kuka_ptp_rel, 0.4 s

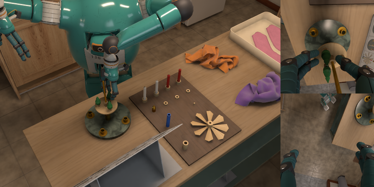R joints 135 96 -81 104 123 -115 -6, 351 -344 369, 0 0 -100, 64 77 0, 126, tips 0 -75 146, 12 74 147, -12 74 147. L joints 129 48 -99 110 -73 62 106, 431 10 156, 15 -12 -98, 92 39 9, 36, tips 0 27 145, 12 -26 146, -12 -26 147. Torso joints 460. Base. Camera 1303 39 1115, -66 8 -74, 12 99 0

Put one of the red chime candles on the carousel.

R: PTP_REL {A1 0.02, A2 -0.05, A3 0.01, A4 0.00, A5 0.01, A6 0.00, A7 0.05}
L: PTP_REL {A1 1.38, A2 8.39, A3 0.44, A4 6.65, A5 2.12, A6 2.73, A7 -0.53}
L: GRIP(36.3)
